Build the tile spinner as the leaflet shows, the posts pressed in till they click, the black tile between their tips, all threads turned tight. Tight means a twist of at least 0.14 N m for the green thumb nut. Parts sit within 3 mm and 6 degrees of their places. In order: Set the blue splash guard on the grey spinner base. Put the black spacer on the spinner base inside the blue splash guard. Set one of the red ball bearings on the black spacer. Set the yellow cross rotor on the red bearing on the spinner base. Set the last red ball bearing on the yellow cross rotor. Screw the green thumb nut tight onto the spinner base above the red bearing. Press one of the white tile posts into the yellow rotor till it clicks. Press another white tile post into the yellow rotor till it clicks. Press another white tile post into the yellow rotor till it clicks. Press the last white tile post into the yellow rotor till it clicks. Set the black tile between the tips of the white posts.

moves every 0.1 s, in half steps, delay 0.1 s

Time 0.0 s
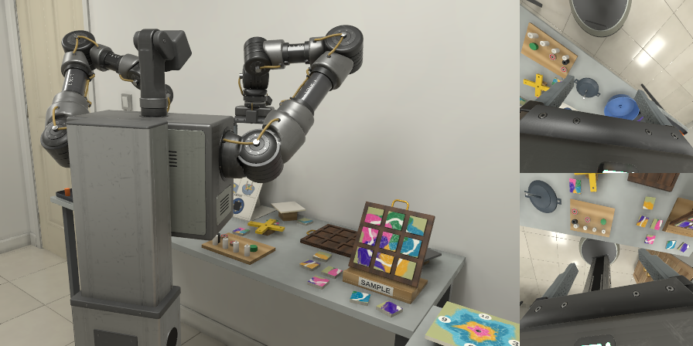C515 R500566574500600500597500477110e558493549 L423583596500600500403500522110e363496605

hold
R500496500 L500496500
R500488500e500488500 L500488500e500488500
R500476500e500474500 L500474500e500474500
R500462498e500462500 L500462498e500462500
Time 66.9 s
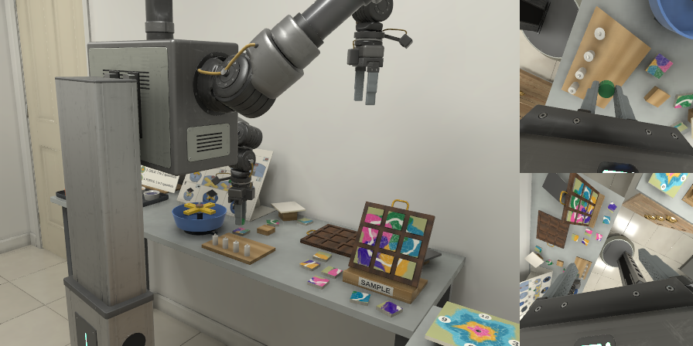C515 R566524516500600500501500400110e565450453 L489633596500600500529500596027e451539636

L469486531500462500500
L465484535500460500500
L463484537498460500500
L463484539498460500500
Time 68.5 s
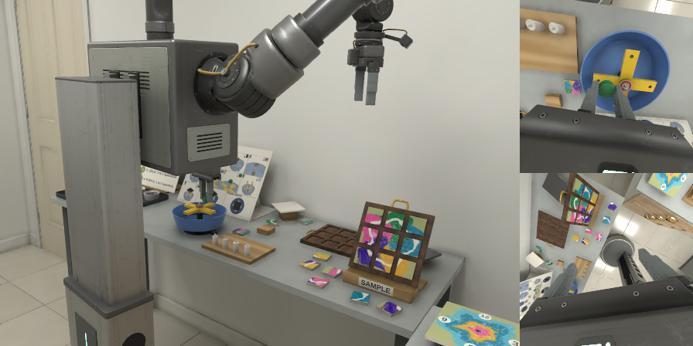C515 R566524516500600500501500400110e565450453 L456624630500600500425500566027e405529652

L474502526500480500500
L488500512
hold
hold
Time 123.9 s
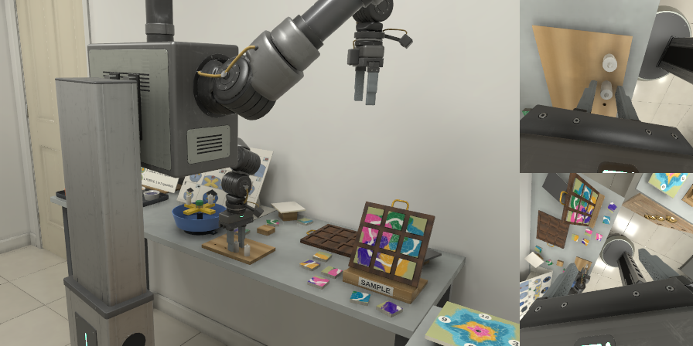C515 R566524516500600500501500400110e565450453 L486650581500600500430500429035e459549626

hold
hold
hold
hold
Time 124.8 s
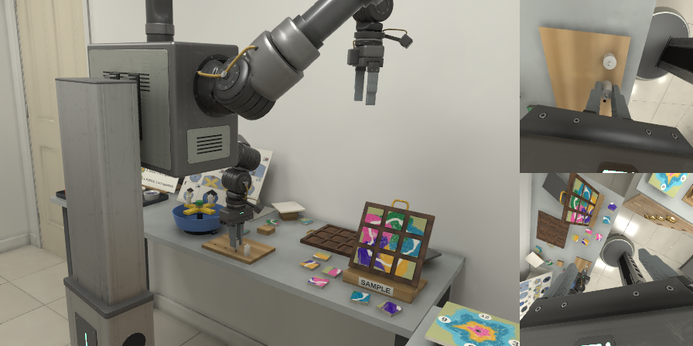C515 R566524516500600500501500400110e565450453 L487646581500600500430500429018e460546627

L500450500
L498466500
hold
hold
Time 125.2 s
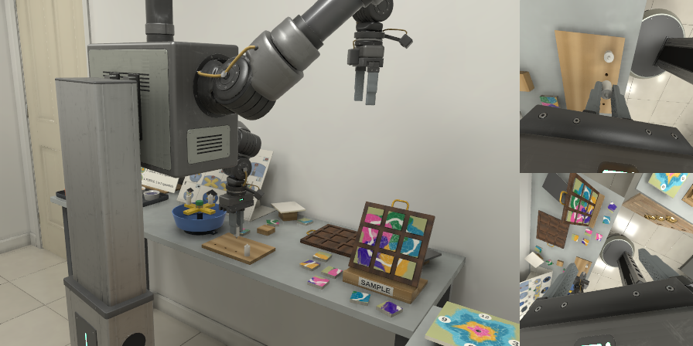C515 R566524516500600500501500400110e565450453 L487635581500600500430500429018e461538629

hold
hold
L488490510
L474480524e478474526
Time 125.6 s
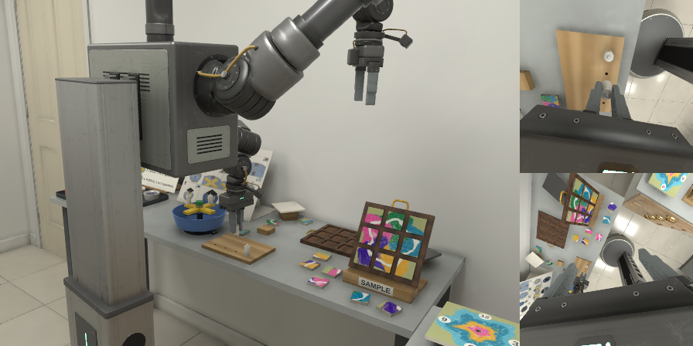C515 R566524516500600500501500400110e565450453 L486635581500600500430500429018e461538629

L455466543
L439458557
L429452567
L425452571
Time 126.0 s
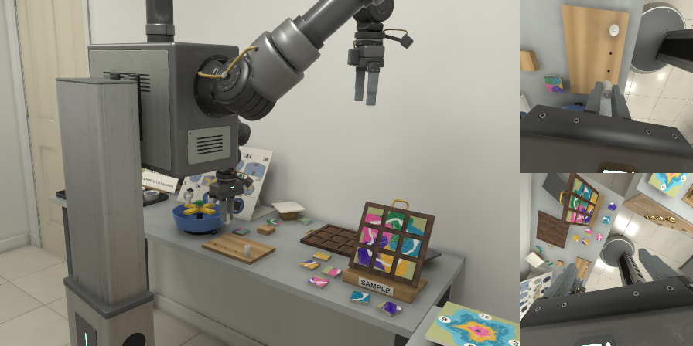C515 R566524516500600500501500400110e565451453 L476627591500600500430500429018e453531637

L423454573
L421460575
L419474575
L419484575e371474532
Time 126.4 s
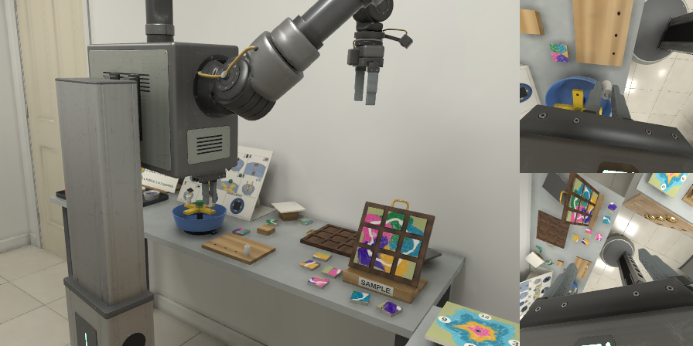C515 R566524516500600500501500400110e565451453 L460618606500600500430500429018e430522648

L419494575e372480520
L425500571e382484510
L441504557e408492502
L461502539e436496499
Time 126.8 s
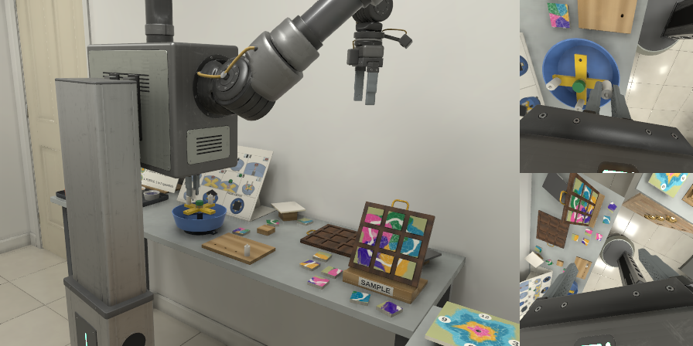C515 R566524516500600500501500400110e565451453 L444617622500600500430500429018e404518653

L480502518
hold
hold
L500500500
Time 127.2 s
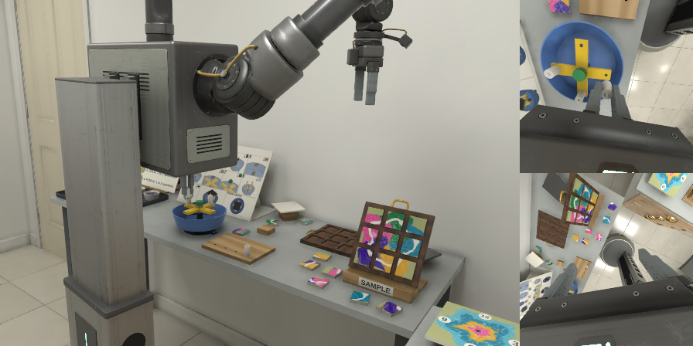C515 R566524516500600500501500400110e565450453 L440618625500600500430500429018e395518653

hold
hold
hold
hold
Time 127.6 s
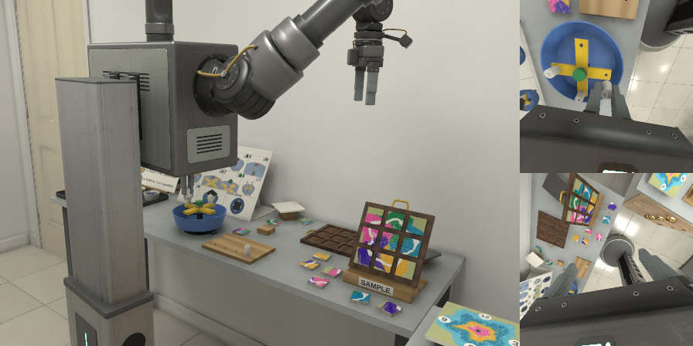C515 R566524516500600500501500400110e565450453 L440618625500600500430500429018e395518653

hold
hold
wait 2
L500518500
L500538500
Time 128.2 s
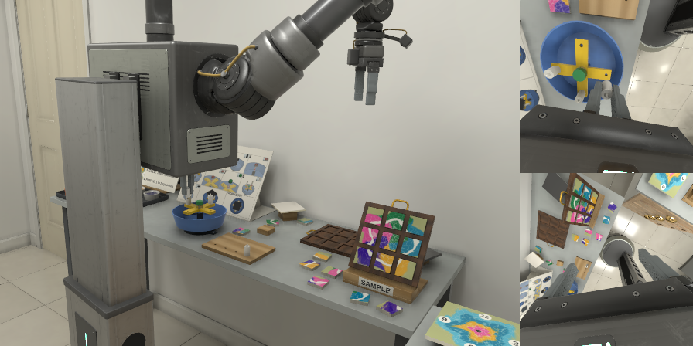C515 R566524516500600500501500400110e565450453 L440618625500600500430500429018e395518653

L500546502
L500544502
L498532502
L500522500
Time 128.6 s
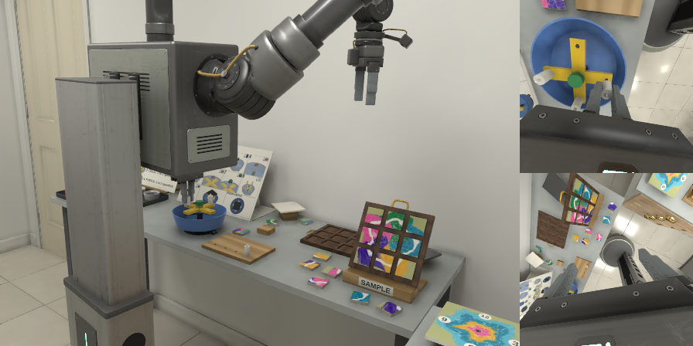C515 R566524516500600500501500400110e565450453 L440626625500600500430500429018e396524652

L500516500
L500514498
L500514498504500496500
L500512500508500494500
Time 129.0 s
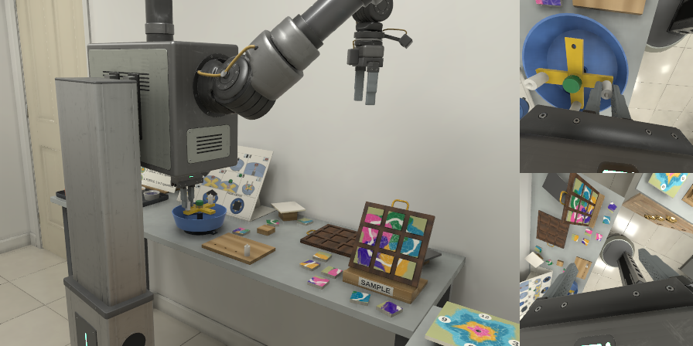C515 R566524516500600500501500400110e565450453 L440630625500600500430500429018e397526652

L498514500508500494500
L498518500506500494500
L500522500506500496500
L500524502
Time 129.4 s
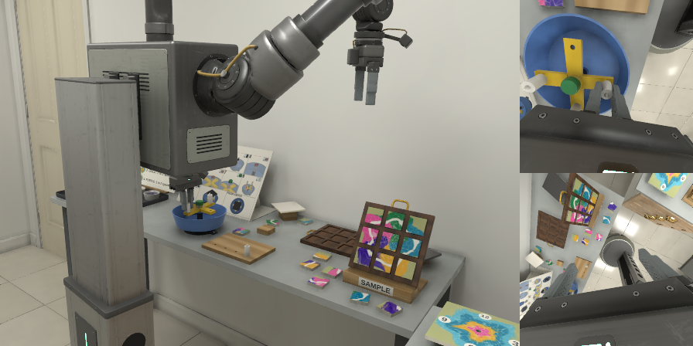C515 R566524515500600500501500400110e565450453 L440632625505600505430507429018e395529652

L500524502
L500522502
L500512502496500502500
L500500502492500504500
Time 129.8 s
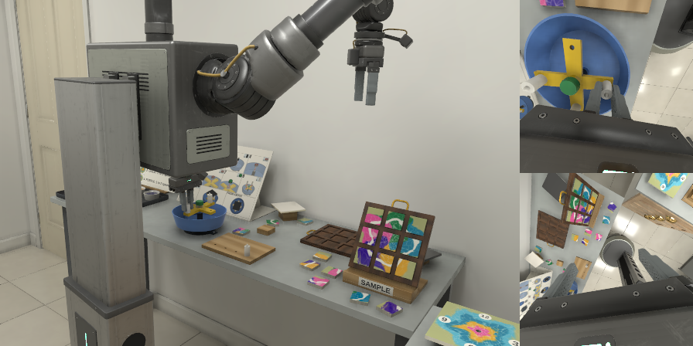C515 R566524515500600500501500400110e565450453 L440632625505600507430509429018e395529651

L500496502490500506500
L500494502490500506500
L500492500492500506500
L500492498
